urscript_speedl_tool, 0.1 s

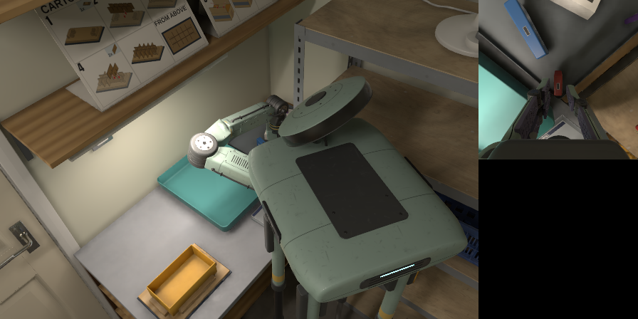R 57 1219 1221, 0 100 1, 100 0 4, 29. Base. Camera 1300, -6 71 70, 100 9 0

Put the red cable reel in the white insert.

speedl(in_tool([0.001, 0.003, 0.006, 0.00, 0.00, 0.00]), a=5)
rq_move(193)
set_base([0.000, 0.000, 0.00])
